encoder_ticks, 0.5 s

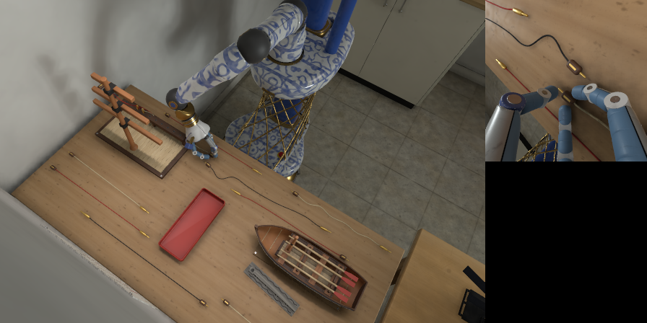R joints -10 66 -40 92 78 74 26, 546 -11 17, 5 57 -82, -7 -82 -57, 23, tips 0 -21 147, 17 8 145, -17 8 145. Torso joints 588. Base. Camera 1043 387 1152, -42 -22 -88, -55 83 6
1939,2796,1597,3098,2939,2891,2347,23,0,-21,147,17,8,145,-17,8,145,588,0,0,2048

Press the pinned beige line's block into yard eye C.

1941,2803,1601,3095,2943,2887,2347,15,0,-13,146,13,8,146,-14,8,147,588,0,0,2048
